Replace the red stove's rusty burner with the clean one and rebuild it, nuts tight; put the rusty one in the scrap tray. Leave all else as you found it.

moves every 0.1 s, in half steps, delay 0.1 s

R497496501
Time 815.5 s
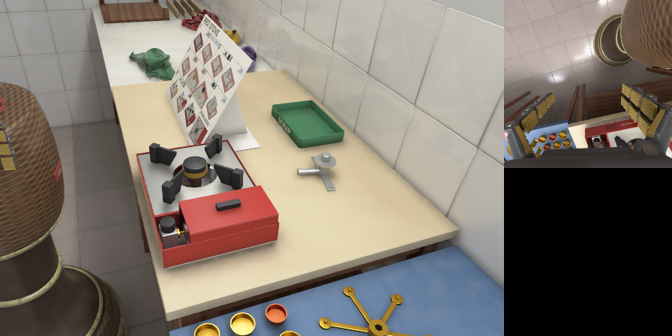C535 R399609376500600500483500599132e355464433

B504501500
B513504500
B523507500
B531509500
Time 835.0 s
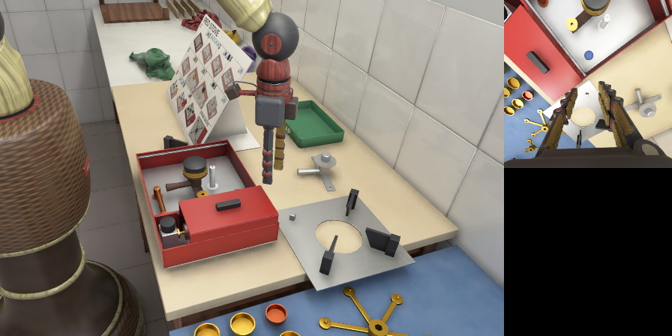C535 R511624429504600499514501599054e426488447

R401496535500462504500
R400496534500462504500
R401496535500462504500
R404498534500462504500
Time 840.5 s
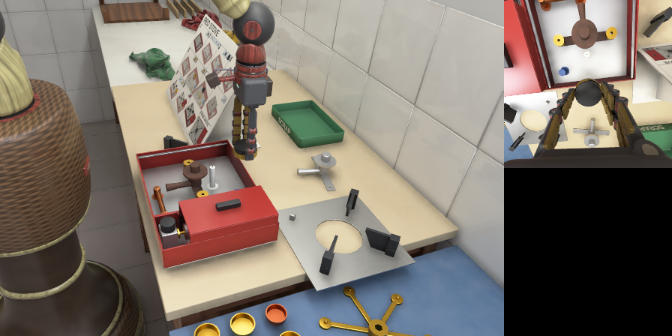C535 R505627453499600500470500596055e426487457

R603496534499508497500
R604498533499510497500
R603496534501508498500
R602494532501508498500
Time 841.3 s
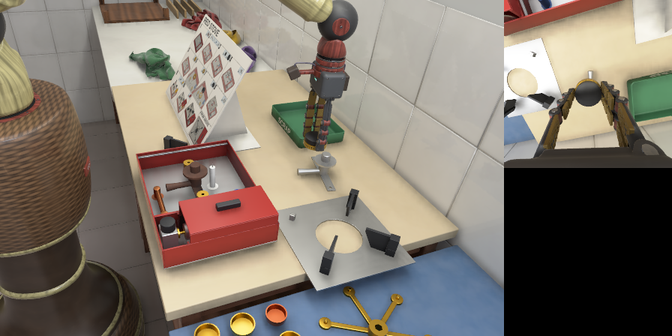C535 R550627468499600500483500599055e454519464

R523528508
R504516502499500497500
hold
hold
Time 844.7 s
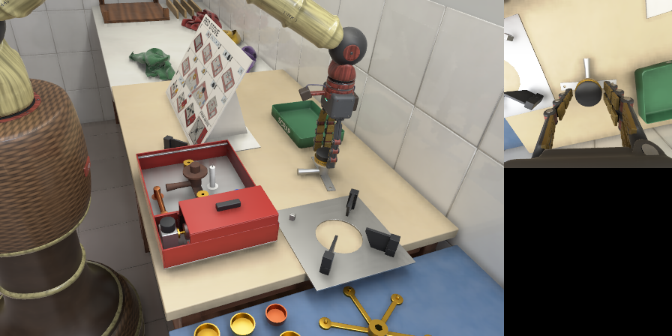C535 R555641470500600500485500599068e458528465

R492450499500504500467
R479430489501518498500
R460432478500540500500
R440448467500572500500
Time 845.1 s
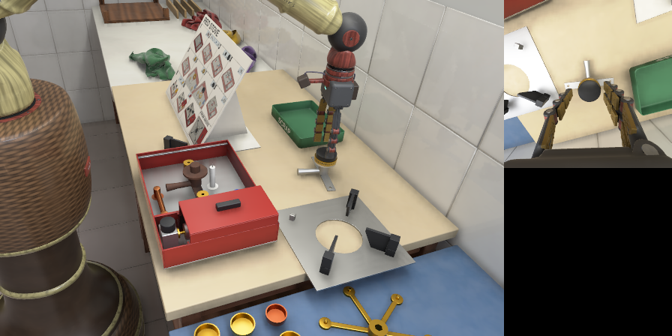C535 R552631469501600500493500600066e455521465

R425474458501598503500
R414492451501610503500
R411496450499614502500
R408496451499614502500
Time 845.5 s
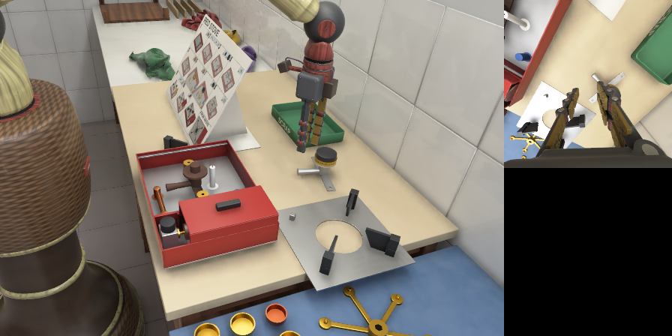C535 R534626458501600500567500574035e442503460

R408496451501614503500
R408496451501614503500
R409496449499614502500
R409496449499614502500
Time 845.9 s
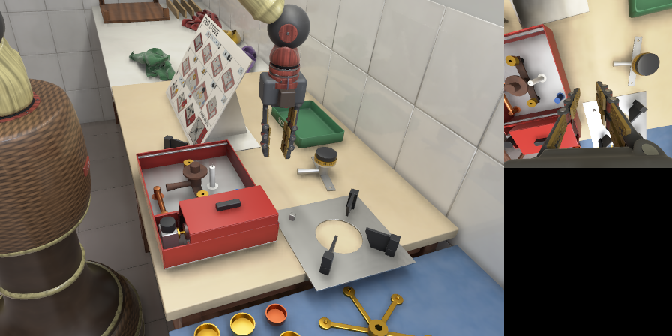C535 R515626448500600500600500500035e431492454

R408496451499614502500
R408498451499614502500
R410498452499614502500
R410498452499614502500
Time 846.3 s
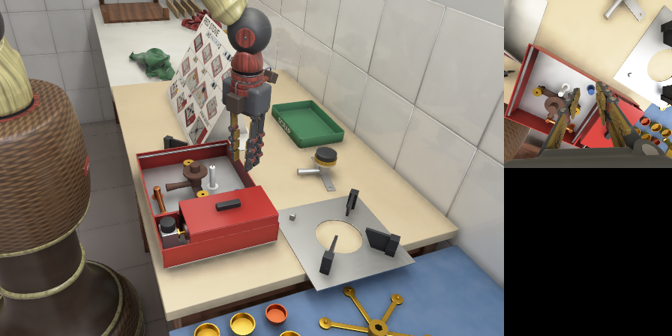C535 R497626437500600500568500427035e420485450

R412498452499610502500
R422504459499598502500
R438514468499578502500
R464526482499544502500
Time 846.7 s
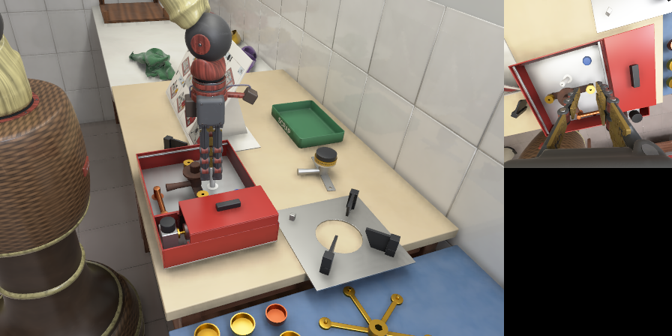C535 R481628428500600501504501400035e412481446

R487534494497516501500
R499522502
R499508502
hold
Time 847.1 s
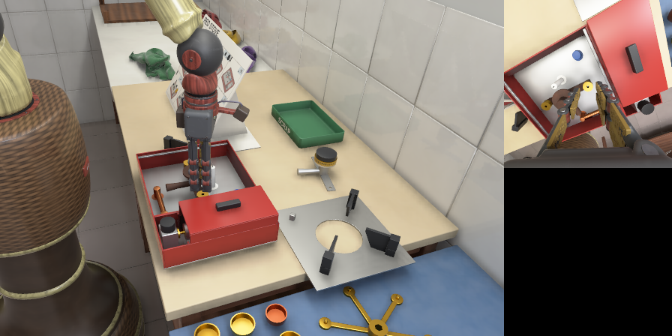C535 R480633428500600500497500400035e414483445

hold
hold
hold
hold
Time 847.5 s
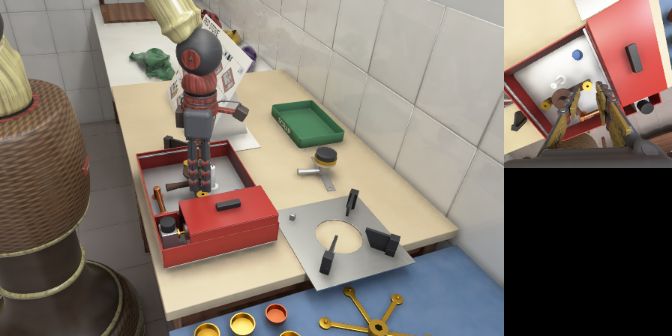C535 R479633427500600500497500400035e414483445

R499496502
hold
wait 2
R497512501
R497526501
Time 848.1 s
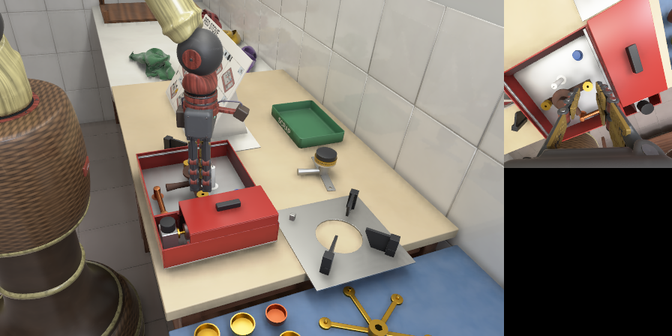C535 R479633427500600500497500400035e415483445

R496538500
R498540499501500498500
R497536501
R497524501
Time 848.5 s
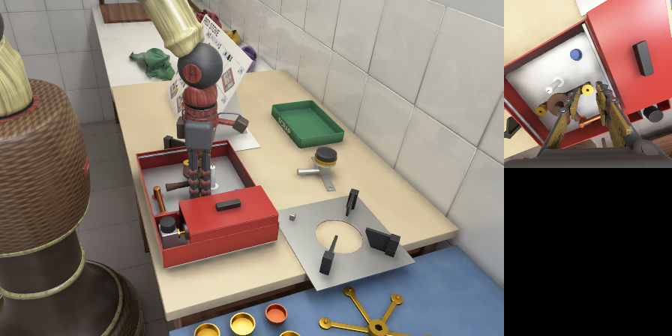C535 R479642427499600500497500400035e419488443

R497510501
hold
hold
R497496501500500500482
hold
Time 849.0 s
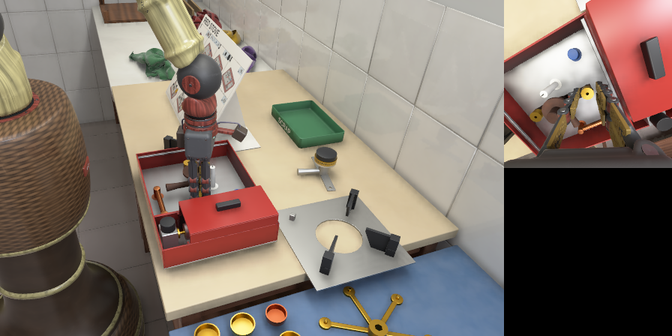C535 R479644427500600500497500400035e420489443

hold
hold
hold
hold
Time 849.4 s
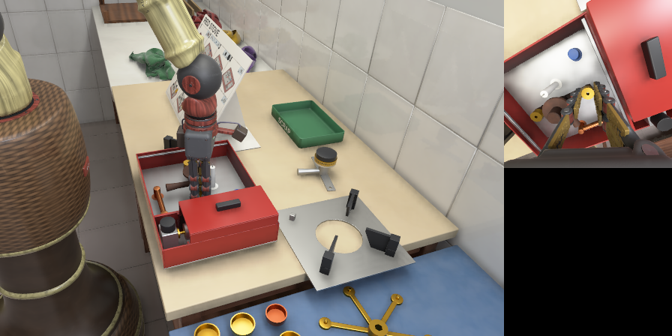C535 R479644428500600500497500400024e420489443

hold
hold
R498496499498500499490
hold
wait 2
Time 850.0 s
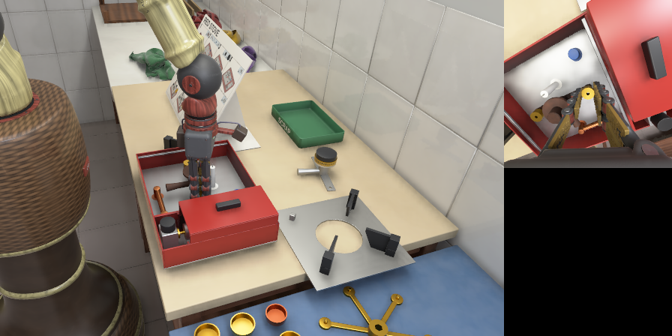C535 R479644428500600500497500400024e420489443

hold
hold
hold
R498496499500450500500
R498496499500402500500
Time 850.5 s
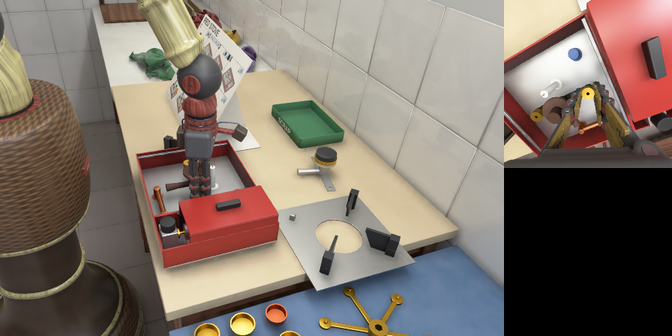C535 R479644428500600500500500400024e420489443

R498496499500378500500
R497496501500376500500
R497496501500376500500
R497496501501376498500
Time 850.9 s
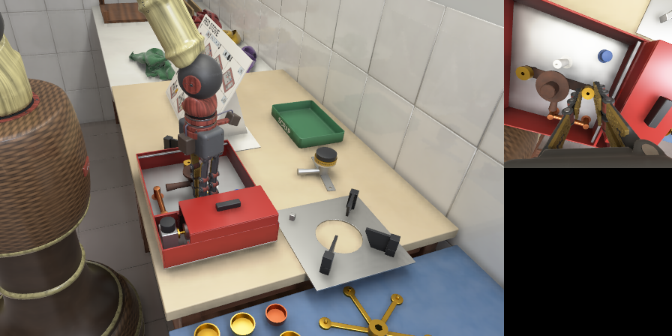C535 R479644427499600500583500444024e420489443

R497496501501376498500
R497496501500376500500
R497496503500376500500
R497496503500376500500
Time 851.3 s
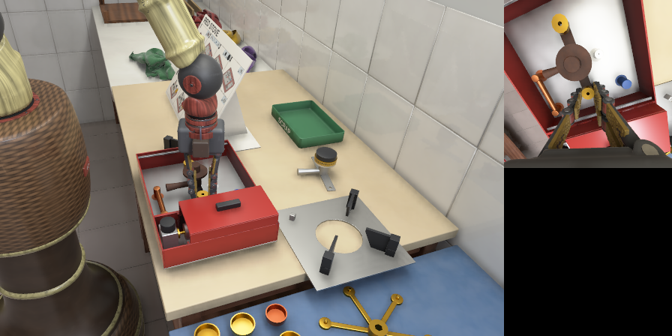C535 R479644427500600500596500530024e420489443

R495496502500376500500
R495496502500378500500
R495496502500378500500
R495496502500376500500
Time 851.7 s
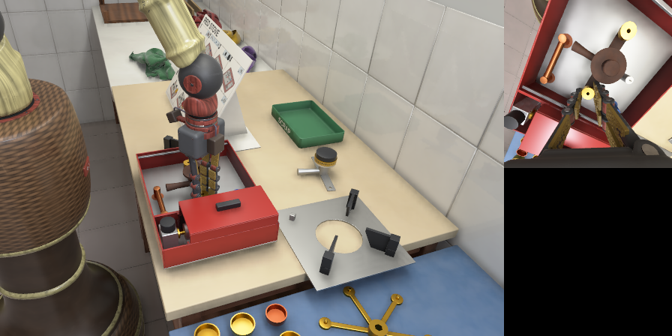C535 R480644427500600500537500593024e420489443

R493496501500376500500
R494496499500376500500
R494496499500376500500
R494496499500376500500
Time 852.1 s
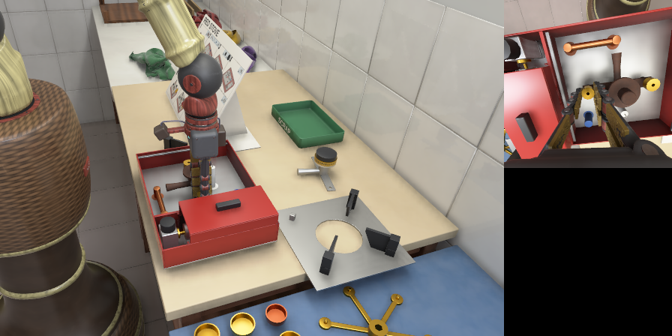C535 R480644428500600500451500587024e420489443

R494496499500376500500
R494496499499376502500
R495496498499378502500
R495496498500378500500
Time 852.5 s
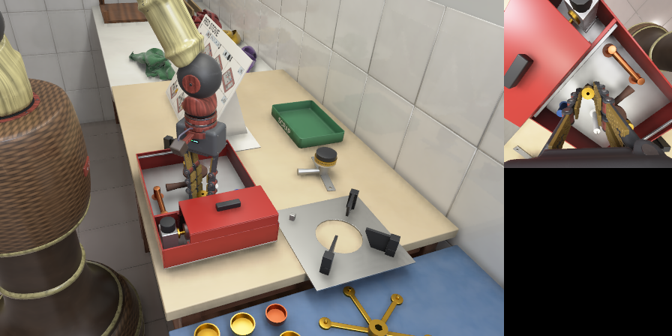C535 R479644428500600500401500517024e420489443

R495496498500376500500
R496496498499376502500
R496496498500376500500
R496496498500384500500
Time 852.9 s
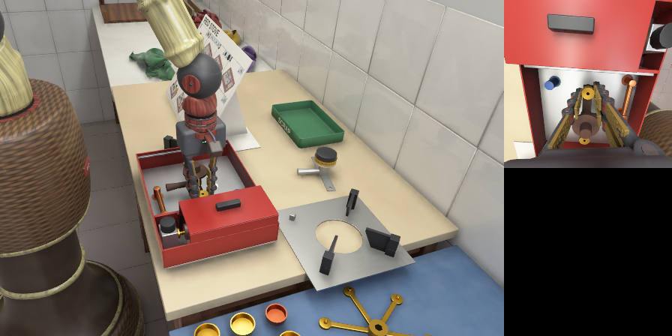C535 R479644428500600501425500434024e420489443

R496496498498426499500
R498496499498470499500
hold
hold
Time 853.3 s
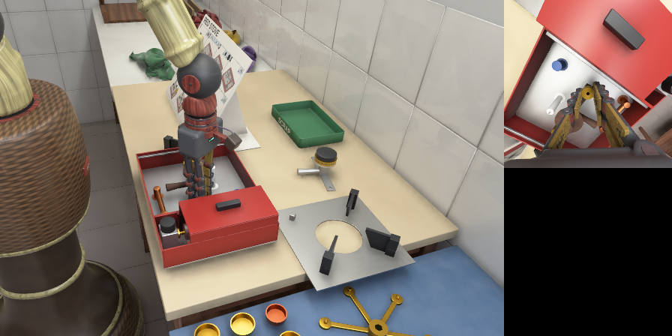C535 R479644428500600500451500413024e420489443

R498496499500502500510
R498496499500502500507
hold
hold
R498496499500508500500
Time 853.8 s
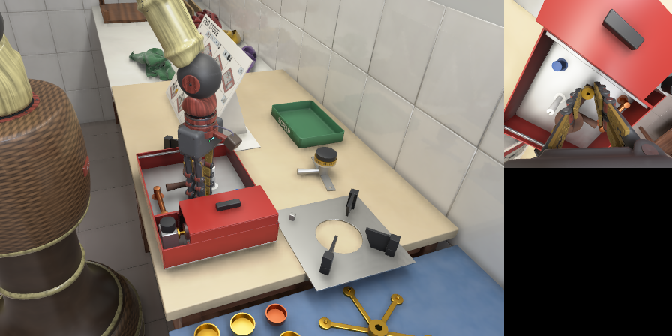C535 R479644428500600500451500413030e420489443

R498496499500550500500
R497496501498594499500
R497496501498618499500
R498496504500622500500
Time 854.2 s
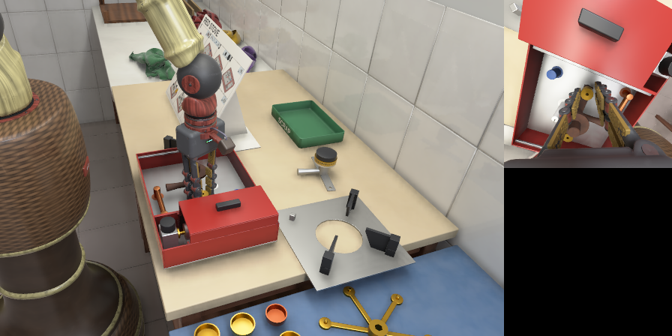C535 R479644427500600500418500443031e420489443

R499496502500624500500
R497498501500624500500
R497498501500624500500
R497496501500624500500
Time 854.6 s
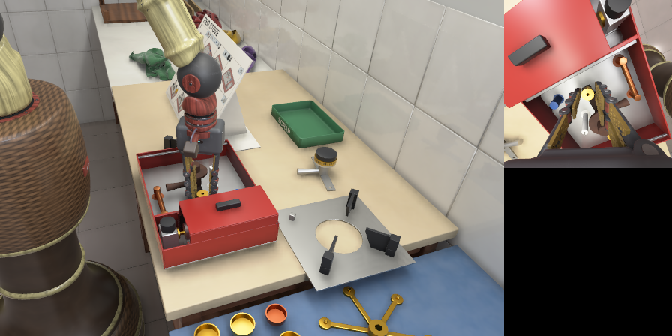C535 R479644427500600500404500528031e420489443

R497496501500624500500
R497496501500622500500
R499498502500622500500
R499496502500624500500
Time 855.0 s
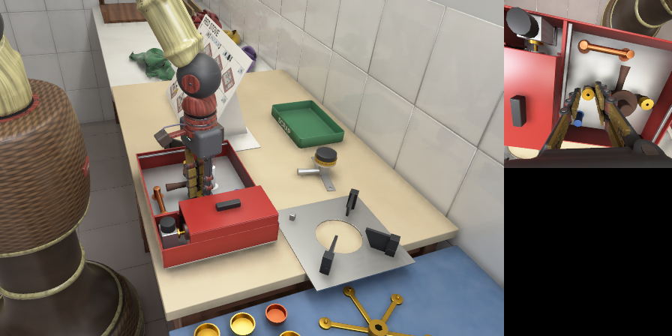C535 R479644427500600500452500588031e420489443

R497496501500624500500
R497496501500624500500
R497498501500624500500
R497496501500624500500
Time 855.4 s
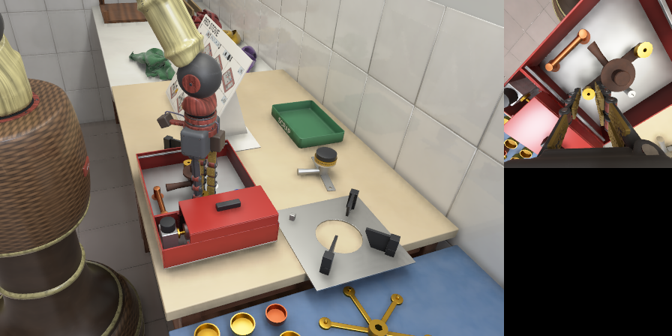C535 R479644427500600500548500588031e420489443

R497496501500622500500
R497496501500622500500
R497498501500624500500
R497496501500624500500
